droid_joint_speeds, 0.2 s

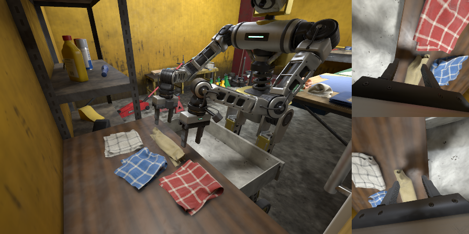R joints 49 14 -48 74 36 -94 -54, 542 -107 890, 17 -1 -99, -98 -4 -17, 59. L joints 37 -1 -23 77 9 -102 -65, 531 101 890, 17 0 -98, 98 3 17, 59. Torso joints 483. Base. Camera 844 518 1269, -45 -76 -46, -85 52 -2

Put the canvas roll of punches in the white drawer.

[0.00, 0.01, 0.00, 0.02, 0.00, -0.01, 0.01, 0.47, -0.01, 0.00, 0.00, 0.02, 0.00, -0.01, 0.00, 0.47, 0.000, 0.007, 0.000, 0.00]
